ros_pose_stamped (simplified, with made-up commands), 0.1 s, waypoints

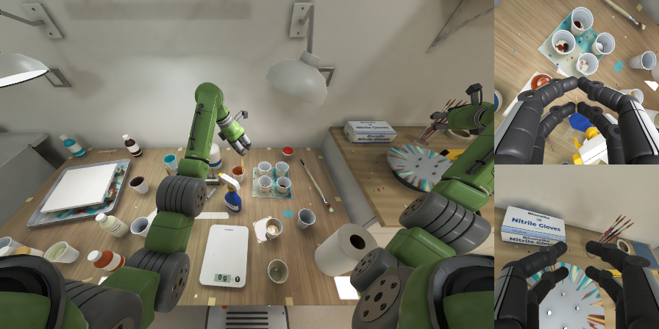R 625 -703 422, 79 -36 -50, -10 -88 47, 22, tips 18 -19 146, 18 19 146, -18 19 146, -18 -19 146. L 619 11 272, 3 -40 -91, -79 -57 22, 0, tips 18 7 146, 18 -5 146, -18 -7 146, -18 7 147. Base. Head 0 48. Camera 113 -3 744, 67 0 -75, 0 -100 0
right_pose: {position: {x: 0.6250, y: -0.7026, z: 0.4223}, orientation: {x: 0.864, y: 0.061, z: 0.438, w: 0.240}}
right_gripper: {position: 0.0217}
right_thumb: {thumb_x: 0.0184, thumb_y: -0.0186, thumb_z: 0.1461}
right_index: {index_x: 0.0184, index_y: 0.0191, index_z: 0.1464}
right_middle: {middle_x: -0.0184, middle_y: 0.0187, middle_z: 0.1463}
right_ring: {ring_x: -0.0184, ring_y: -0.0188, ring_z: 0.1463}
left_pose: {position: {x: 0.6192, y: 0.0110, z: 0.2717}, orientation: {x: 0.880, y: -0.428, z: 0.105, w: 0.178}}
left_gripper: {position: 0.0000}
left_thumb: {thumb_x: 0.0184, thumb_y: 0.0075, thumb_z: 0.1458}
left_index: {index_x: 0.0184, index_y: -0.0054, index_z: 0.1462}
left_middle: {middle_x: -0.0184, middle_y: -0.0072, middle_z: 0.1458}
left_ring: {ring_x: -0.0184, ring_y: 0.0075, ring_z: 0.1465}
base: {forward: 0.0000, left: 0.0000, turn_left: 0.000}
head: {pan: -0.001, tilt: 0.838}

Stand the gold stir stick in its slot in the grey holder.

right_pose: {position: {x: 0.6246, y: -0.7025, z: 0.4224}, orientation: {x: 0.865, y: 0.060, z: 0.438, w: 0.240}}
right_gripper: {position: 0.0215}
right_thumb: {thumb_x: 0.0184, thumb_y: -0.0184, thumb_z: 0.1460}
right_index: {index_x: 0.0184, index_y: 0.0186, index_z: 0.1461}
right_middle: {middle_x: -0.0184, middle_y: 0.0191, middle_z: 0.1463}
right_ring: {ring_x: -0.0184, ring_y: -0.0189, ring_z: 0.1463}
left_pose: {position: {x: 0.6700, y: 0.1012, z: 0.2701}, orientation: {x: 0.838, y: -0.504, z: 0.124, w: 0.170}}
left_thumb: {thumb_x: 0.0184, thumb_y: 0.0044, thumb_z: 0.1456}
left_index: {index_x: 0.0184, index_y: -0.0012, index_z: 0.1446}
left_middle: {middle_x: -0.0184, middle_y: -0.0033, middle_z: 0.1442}
left_ring: {ring_x: -0.0184, ring_y: 0.0030, ring_z: 0.1445}
base: {forward: -0.0006, left: -0.0001, turn_left: 0.000}
head: {pan: 0.002, tilt: 0.836}
